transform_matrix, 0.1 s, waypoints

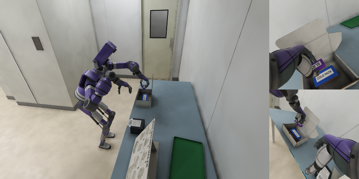R 421 -246 277, 0 0 -100, 91 42 0, 80, tips 15 -1 125, 21 94 125, 4 94 125, -12 95 122. L 567 25 181, 0 -17 -99, -100 -3 0, 28, tips 15 -24 124, 21 -67 125, 4 -66 125, -12 -65 122. Base. Camera 738 -1290 995, -18 82 -54, 98 18 -4
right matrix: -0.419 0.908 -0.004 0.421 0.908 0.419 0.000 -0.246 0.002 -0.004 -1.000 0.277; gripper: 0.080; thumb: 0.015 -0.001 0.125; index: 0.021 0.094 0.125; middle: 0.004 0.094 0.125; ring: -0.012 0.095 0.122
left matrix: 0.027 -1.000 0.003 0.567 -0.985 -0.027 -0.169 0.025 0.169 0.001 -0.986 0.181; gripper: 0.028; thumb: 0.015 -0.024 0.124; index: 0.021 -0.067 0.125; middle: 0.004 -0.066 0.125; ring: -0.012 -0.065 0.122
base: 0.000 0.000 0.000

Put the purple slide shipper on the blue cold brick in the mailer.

right matrix: -0.416 0.909 -0.006 0.420 0.909 0.416 -0.001 -0.246 0.001 -0.006 -1.000 0.277; middle: 0.004 0.095 0.125; ring: -0.013 0.095 0.122
left matrix: 0.025 -1.000 0.008 0.569 -0.986 -0.026 -0.166 0.015 0.167 -0.004 -0.986 0.101; gripper: 0.013; thumb: 0.014 -0.036 0.121; index: 0.021 -0.062 0.124; middle: 0.004 -0.063 0.124; ring: -0.012 -0.062 0.121
base: 0.000 -0.001 0.000
